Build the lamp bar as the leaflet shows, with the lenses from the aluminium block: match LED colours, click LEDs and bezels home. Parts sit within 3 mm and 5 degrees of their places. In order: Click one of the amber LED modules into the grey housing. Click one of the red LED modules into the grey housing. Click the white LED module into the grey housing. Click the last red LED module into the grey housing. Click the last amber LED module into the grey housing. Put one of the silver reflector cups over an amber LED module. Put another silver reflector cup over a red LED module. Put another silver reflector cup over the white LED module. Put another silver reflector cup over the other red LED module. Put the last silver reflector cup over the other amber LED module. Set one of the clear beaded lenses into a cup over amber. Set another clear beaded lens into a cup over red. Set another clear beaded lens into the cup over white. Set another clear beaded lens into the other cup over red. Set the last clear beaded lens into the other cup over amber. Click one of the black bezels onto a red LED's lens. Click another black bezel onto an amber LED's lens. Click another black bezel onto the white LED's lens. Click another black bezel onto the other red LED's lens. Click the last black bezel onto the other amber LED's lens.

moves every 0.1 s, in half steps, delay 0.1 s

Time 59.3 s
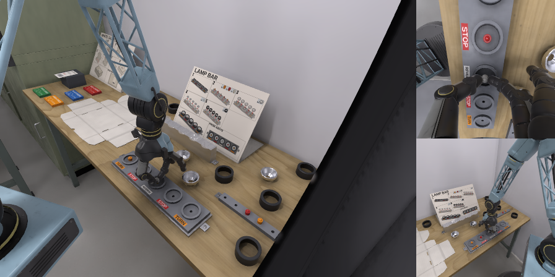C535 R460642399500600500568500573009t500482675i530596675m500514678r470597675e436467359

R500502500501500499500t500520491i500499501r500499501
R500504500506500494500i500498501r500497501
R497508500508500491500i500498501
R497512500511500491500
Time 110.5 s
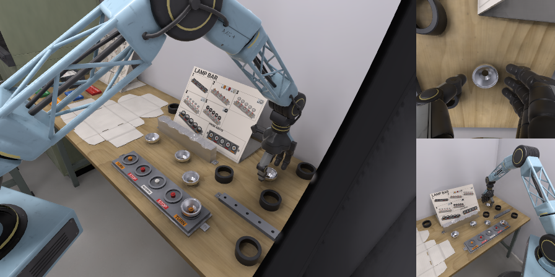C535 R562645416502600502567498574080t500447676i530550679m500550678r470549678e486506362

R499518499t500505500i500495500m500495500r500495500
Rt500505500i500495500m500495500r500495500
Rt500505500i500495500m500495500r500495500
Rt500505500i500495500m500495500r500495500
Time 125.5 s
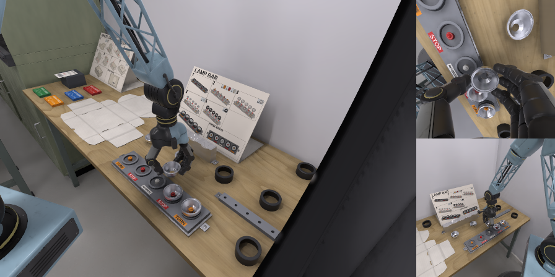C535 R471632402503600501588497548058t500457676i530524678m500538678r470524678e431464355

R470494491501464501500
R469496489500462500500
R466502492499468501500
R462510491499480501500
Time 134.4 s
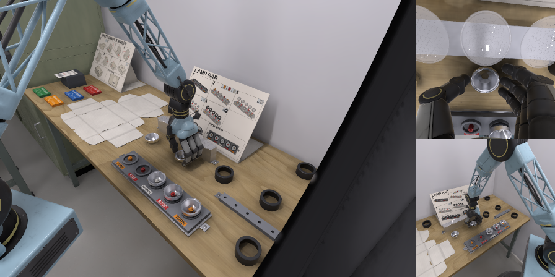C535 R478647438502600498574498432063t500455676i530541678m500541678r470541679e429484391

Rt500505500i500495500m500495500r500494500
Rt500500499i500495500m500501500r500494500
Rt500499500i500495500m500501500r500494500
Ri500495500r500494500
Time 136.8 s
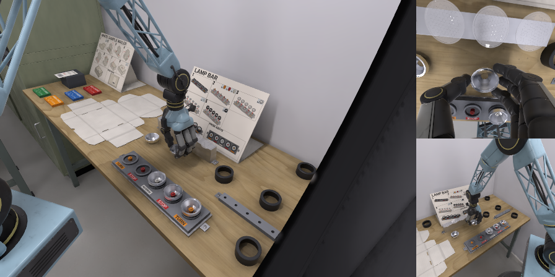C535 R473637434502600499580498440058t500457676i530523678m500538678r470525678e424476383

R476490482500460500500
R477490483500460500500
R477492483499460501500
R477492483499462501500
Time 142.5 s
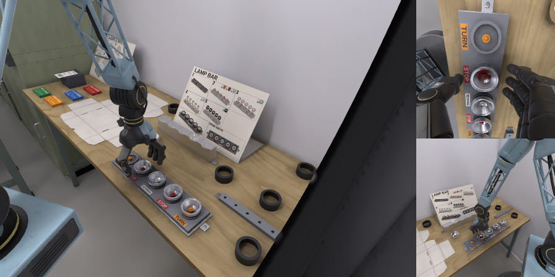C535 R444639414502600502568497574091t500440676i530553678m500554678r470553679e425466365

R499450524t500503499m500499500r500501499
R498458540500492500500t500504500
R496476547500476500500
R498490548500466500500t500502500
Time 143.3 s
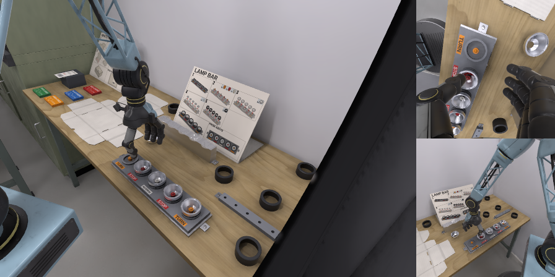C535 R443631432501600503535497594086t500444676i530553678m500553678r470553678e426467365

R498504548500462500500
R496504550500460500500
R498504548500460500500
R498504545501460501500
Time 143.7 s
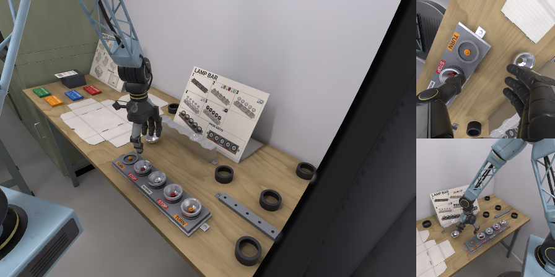C535 R443632441500600502508498600086t500444676i530553678m500553678r470553678e431471370

R498504548503460500500e530520518
R495504548503462500500
R496504547500462500500
R496504547500462500500
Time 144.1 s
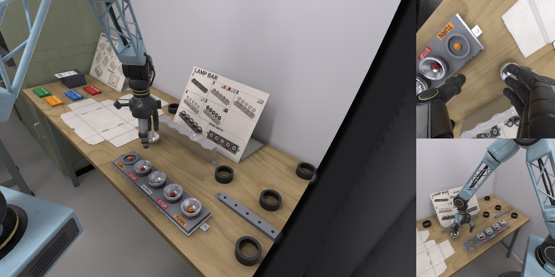C535 R442632451500600502480498598086t500444676i530553678m500553678r470553678e437475374

R498504548500460500500
R498506548501460501500
R498508548501460501500
R498514548501466499500
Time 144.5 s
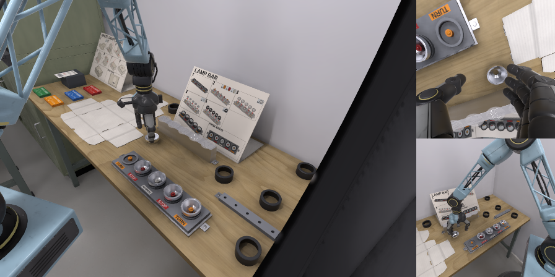C535 R442634460498600502456497590086t500444676i530553678m500553678r470553678e442481379

R496522550501478499500
R496528541500488500500
R498532525
R499526510
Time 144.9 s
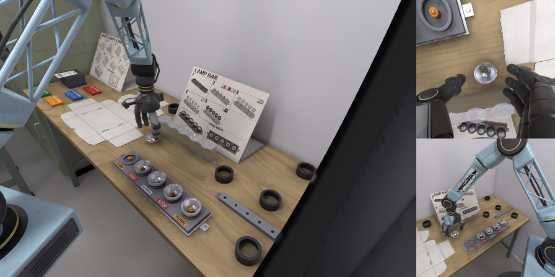C535 R441639468498600501446498584086t500444676i530553678m500553678r470554678e445487386

R499512501
hold
R501500499
hold
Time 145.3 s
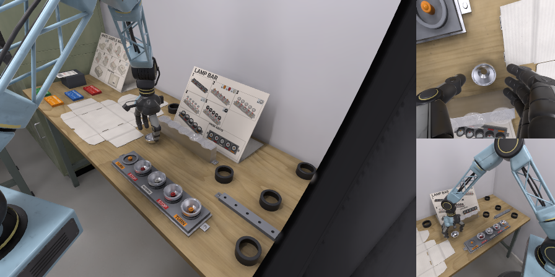C535 R441641468499600502446498584086t500444676i530553678m500553678r470554678e445488387

hold
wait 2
R500514497t500503500i500497500m500496500r500496500
R500526494t500505500i500495500m500495500r500495500
R501534496m500495500r500495500
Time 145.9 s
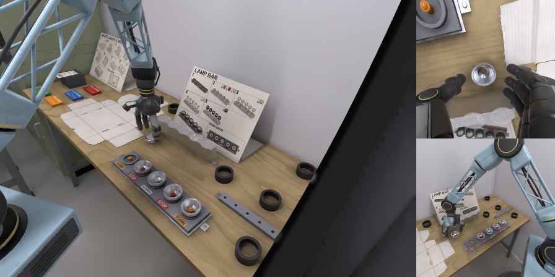C535 R441642468499600502446498584083t500445676i530552678m500552678r470552678e445489388

R500528500t500505500i500495500m500495500r500495500
R499516499t500505500i500495500m500495500r500495500
R499506499t500505500i500495500m500495500r500495500
Rt500505500i500495500m500495500r500495500
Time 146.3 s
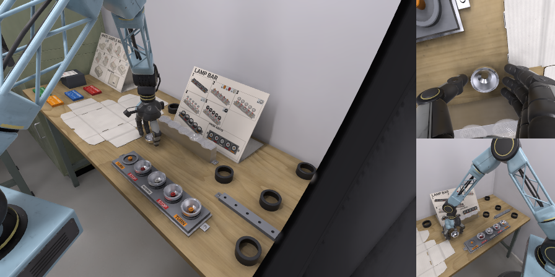C535 R441647467499600502447498585072t500451676i530546678m500546678r470546678e445491390

Rt500505500i500495500m500495500r500495500
Rt500505500i500495500m500495500r500495500
Rt500505500i500495500m500495500r500495500
Rt500505500i500495500m500495500r500495500
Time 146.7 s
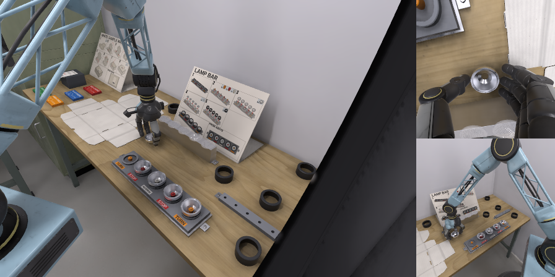C535 R441647467499600502447498584062t500456676i530541678m500541678r470541678e445491390

Rt500500499i500494500m500500501r500495500
Rt500499500i500494500m500501500r500495500
Ri500494500r500495500
Ri500494499r500495500
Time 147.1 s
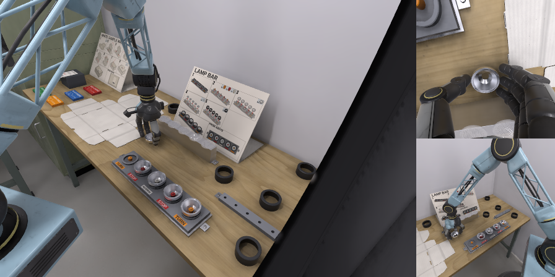C535 R441647467499600502447498584062t500456676i530534678m500541679r470535678e445491390

Ri500494500m500499500r500495500
Ri500494500r500495500
Ri500495500r500495500
Ri500495500r500495500
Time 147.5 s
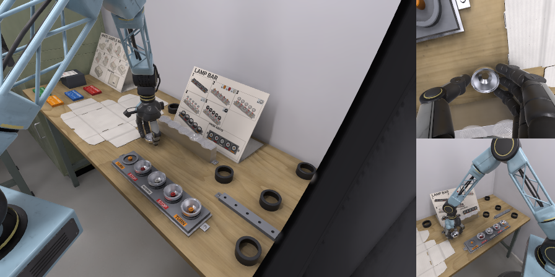C535 R441647467499600502447498584062t500455676i530527678m500541678r470530678e445491390

Ri500495500r500495500
Ri500495500r500501500
Ri500495500r500501500
Rt500502500i500499500m500499500r500499500
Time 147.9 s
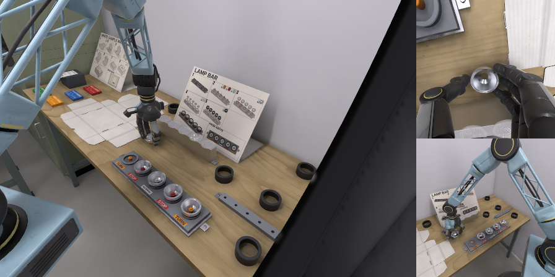C535 R441647467499600502447498584062t500455676i530523678m500540678r470527678e445491390

Rt500506499i500498499m500497499r500496499
Rt500509498i500497498m500495499r500494499
Rt500510498i500496498
Ri500495499m500495500
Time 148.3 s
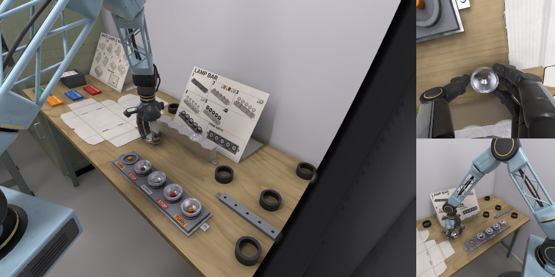C535 R441647467499600502447498584059t500457676i530522678m500539678r470527678e445491390

R500490500t500509499i500495499r500495499
R500472500
R497458492
R493452476
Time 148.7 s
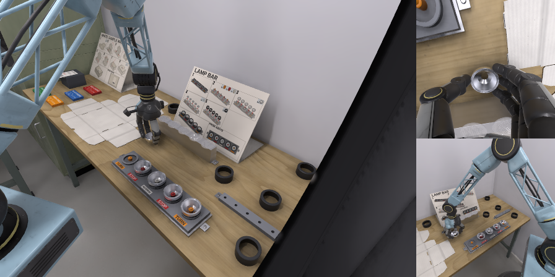C535 R441644467499600502446498584058t500457676i530522678m500538678r470527678e444488388

R488458466500508500500
R490472465500524500500
R490484468500534500500
R491488469500540500500e477476481
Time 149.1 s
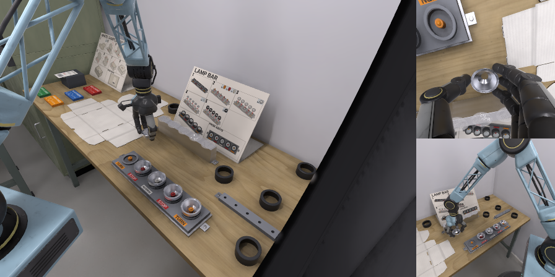C535 R439637461499600503456497590058t500457676i530522678m500538678r470527678e440481381

R490488468500540500500
R488490466499540501500
R488492469499538501500
R488492469497540500500
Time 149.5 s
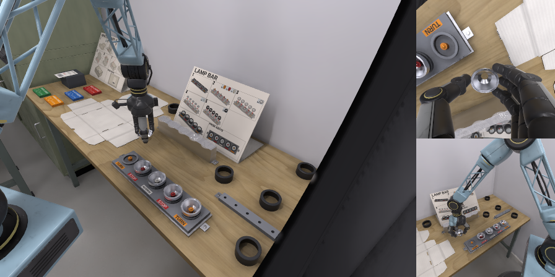C535 R437634454499600503482497598058t500457676i530522678m500538678r470527678e435477378

R490492468499540499500
R488492466500540500500
R490492465500538500500
R491492466500538500500
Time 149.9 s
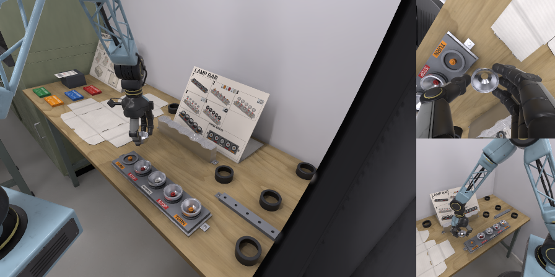C535 R435633448500600503511497599058t500457676i530522678m500538678r470527678e428472375

R487494468497538500500
R488494469499540499500
R490494468500540500500
R488494466500540500500
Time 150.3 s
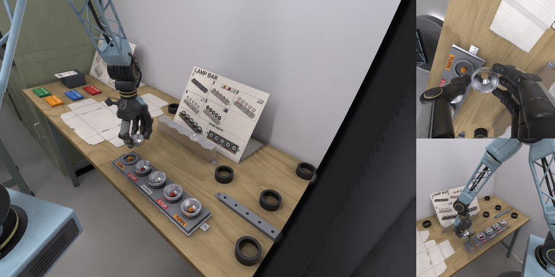C535 R432632441501600503541497591058t500457676i530522678m500538678r470527678e422469372

R490496465499540501500
R488498466500538500500
R488502463500532500500
R487510459499522499500
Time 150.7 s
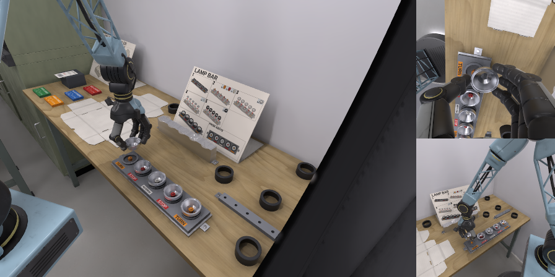C535 R430631434502600503561497579058t500457676i530522678m500538678r470527678e417466369

R488518466499512499500
R493528479
R497524492
R499514499
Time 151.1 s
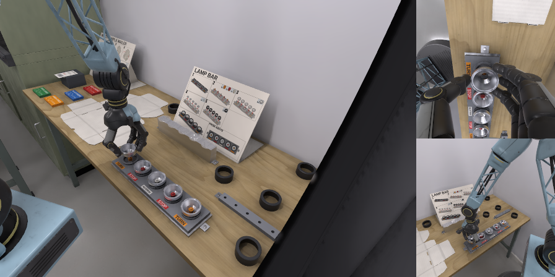C535 R428635429502600502568497574058t500457676i530522678m500538678r470526678e416467371

hold
hold
hold
hold
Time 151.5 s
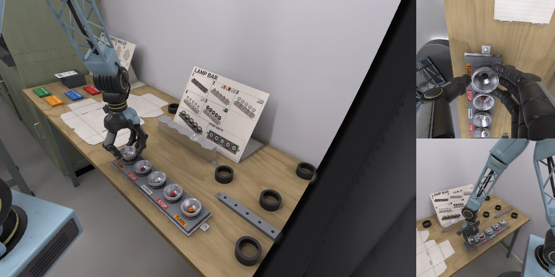C535 R428636429502600502567497574058t500457676i530522678m500538678r470526678e416467371

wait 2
R501508501501500501500
R501514501
R503518500
R500518500
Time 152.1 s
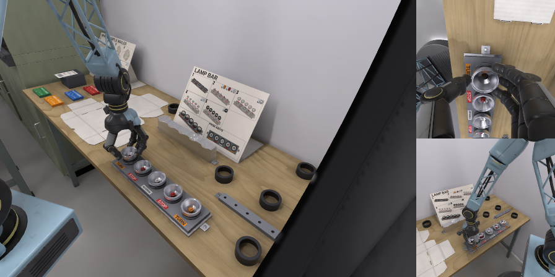C535 R428638429502600502567497574058t500457676i530522678m500538678r470526678e417468373

R499516499
R500516500
hold
hold
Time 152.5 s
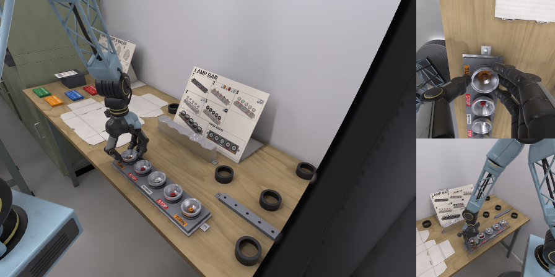C535 R428642429502600502567497574058t500457676i530521678m500538678r470526678e417470376

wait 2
Rt500504499i500498499m500498499r500497499
R500498500t500501500i500499500m500500501r500500501
Rt500499500i500501500m500501500r500501500
Rm500501500r500501500
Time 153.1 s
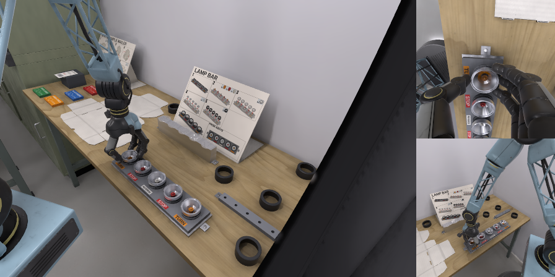C535 R428641429502600502567497574059t500456676i530522678m500539679r470527679e417470375

Rt500499500i500501500m500501500r500501500
Rt500499500i500502500m500502500r500502500
Rt500495500i500506500m500505500r500506500
Rt500490500i500515500m500508500r500514499
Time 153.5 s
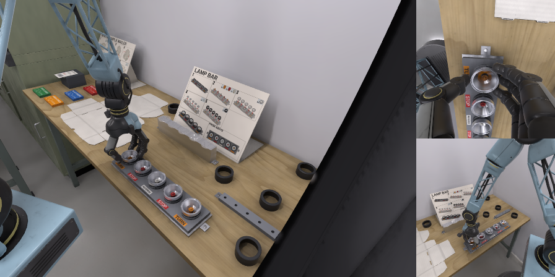C535 R428641429502600502567497574063t500455676i530524678m500541679r470529679e417470375

Rt500488500i500519499m500510499r500518499
Rt500488500i500521500m500511500r500519500
Rt500490500i500519500m500510500r500514500
Rt500494500m500505500
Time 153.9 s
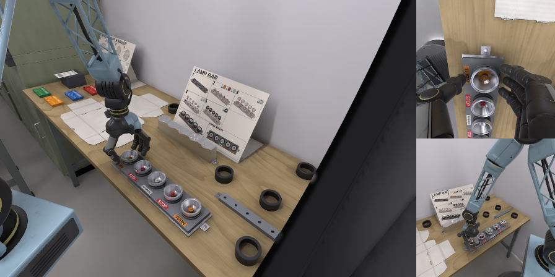C535 R428641429502600502567497574088t500442676i530547678m500553679r470550678e417470375

Rt500498500
R500492500t500505500i500497500m500496500r500497500
R500478500t500506500i500496500
R503460506m500496500
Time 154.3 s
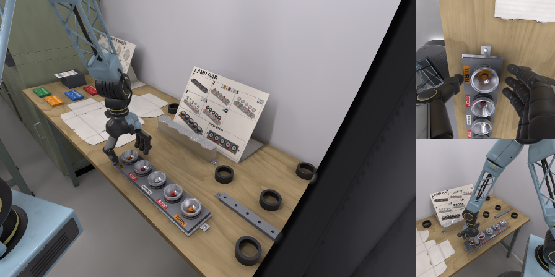C535 R428640429502600502567497574089t500441676i530551678m500553678r470551678e417469374

R507446518t500505500m500496500
R518446542t500505500
R525458566t500502500i500498500m500499500r500498500
R535472584t500505500i500496500m500498500r500497500
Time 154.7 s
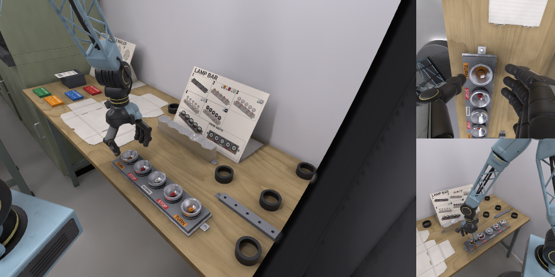C535 R430630434502600503567497574079t500447676i530549678m500549679r470549678e416466369

R540482594t500502500i500499500m500499500r500499500e527526541
R541488598i500501500r500501500e530532546
R541488601e528536549
R538488601r500501500e522538549
